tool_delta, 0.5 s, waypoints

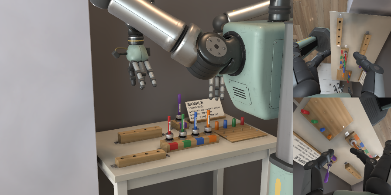R 297 457 1670, 0 100 -5, -19 -5 -98, 42, tips 0 -31 145, 23 102 129, 0 29 147, -23 103 129. L -40 348 1450, 1 100 -5, -41 5 91, 59, tips 0 39 144, 23 -103 129, 0 -38 147, -23 -102 129. Base. Camera 647, 0 27 96, 100 2 0

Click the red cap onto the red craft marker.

R616358592497501500499t500500501i500499501m500500500r500500500 L499500500500500500501t500500500i500500500m500499500r500501500
